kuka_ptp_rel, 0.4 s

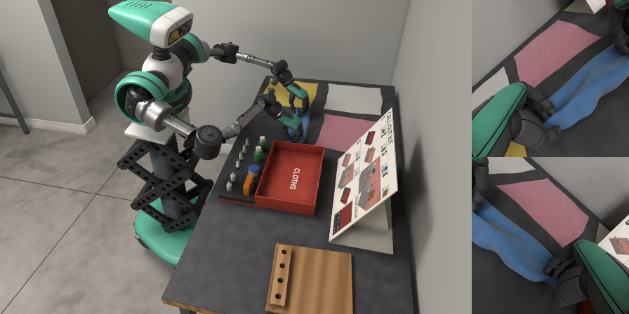R joints 77 19 -79 90 39 -72 66, 563 57 25, 0 8 -100, 99 16 1, 14, tips 15 32 125, 21 61 125, 4 61 125, -13 62 122, -28 63 109. L joints 53 60 -48 104 57 -59 29, 563 247 26, 0 -9 -100, -98 19 -2, 13, tips 15 -33 124, 21 -61 125, 4 -62 125, -12 -61 122, -28 -63 109. Torso joints 233. Base. Camera 722 -1254 975, -23 74 -63, 96 26 -5

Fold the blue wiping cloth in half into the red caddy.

R: GRIP(0.0)
R: SET_thumb({thumb_x 0.1, thumb_y 6.4, thumb_z 0.1})
R: SET_index({index_x 0.0, index_y -6.0, index_z 0.2})
R: SET_middle({middle_x 0.0, middle_y -7.2, middle_z -0.1})
R: SET_ring({ring_x 0.0, ring_y -6.1, ring_z 0.1})
R: SET_little({little_x 0.9, little_y -6.2, little_z 0.0})
L: GRIP(0.0)
L: SET_thumb({thumb_x 0.1, thumb_y -5.8, thumb_z 0.1})
L: SET_index({index_x 0.0, index_y 5.1, index_z 0.1})
L: SET_middle({middle_x 0.0, middle_y 6.9, middle_z 0.1})
L: SET_ring({ring_x 0.0, ring_y 5.4, ring_z 0.1})
L: SET_little({little_x -0.1, little_y 5.5, little_z 0.0})
